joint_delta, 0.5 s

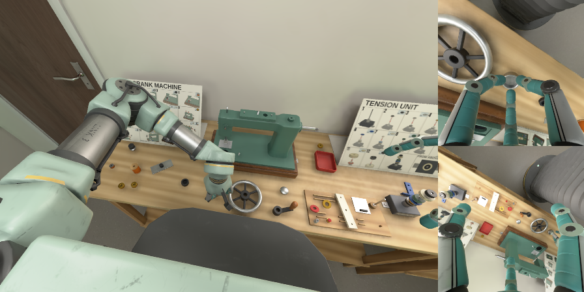R joints 103 75 -70 132 -122 144 95, 303 -351 398, 0 0 -100, 0 100 0, 142, tips 0 -82 147, 71 41 147, -71 41 147. L joints 83 17 -121 117 -139 80 -124, 366 65 59, 7 5 -100, -87 49 -3, 22, tips 0 19 146, 16 -10 147, -17 -10 146. Torso joints 463. Base. Head 10 52. Camera 100 10 692, 61 11 -79, 17 -99 0

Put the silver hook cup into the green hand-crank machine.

Rm500500500 L481499490489476489510501t500500500i500500499m500500500 B500500500
